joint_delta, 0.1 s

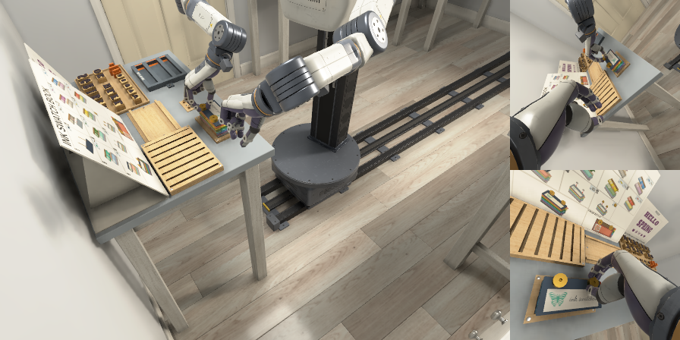R joints 82 10 -91 84 48 -101 110, 601 -15 869, 0 0 -100, 78 -62 0, 14, tips 16 33 124, 24 60 125, 7 64 125, -10 43 56, -22 41 51. L joints 81 24 -34 27 85 -100 -106, 710 276 977, 27 -17 -95, 23 97 -11, 13, tips 15 -33 125, 24 -60 125, 7 -61 126, -10 -40 66, -21 -39 60. Torso joints 627. Base. Camera 1077 716 1467, -46 -51 -72, -69 72 -6

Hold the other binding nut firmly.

R505515492519497528471486t501507498i499498499m499495498r500500500l500500500 L499500500502500500501501t500500500r500500500l500500500 B500500500
